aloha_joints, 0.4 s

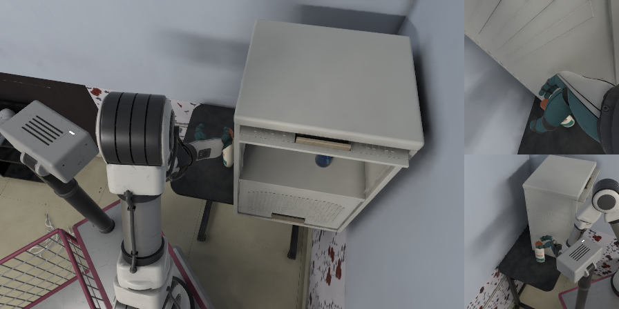R joints -41 24 17 143 51 -60 66, 658 253 966, 54 73 -42, 74 -65 -17, 60, tips 15 9 124, 23 85 126, 6 85 125, -10 40 66. Camera 381 -267 1813, 28 42 -86, 83 -56 0
[-0.717, 0.413, 0.291, 2.503, 0.897, -1.041, 1.154, 0.63, 0.015, 0.009, 0.124, 0.023, 0.085, 0.126, 0.006, 0.085, 0.125, -0.010, 0.040, 0.066]

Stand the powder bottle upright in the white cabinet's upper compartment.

[-0.866, 0.701, 0.273, 2.459, 1.182, -1.361, 1.266, 0.63, 0.015, 0.009, 0.124, 0.023, 0.084, 0.126, 0.006, 0.085, 0.125, -0.010, 0.041, 0.065]
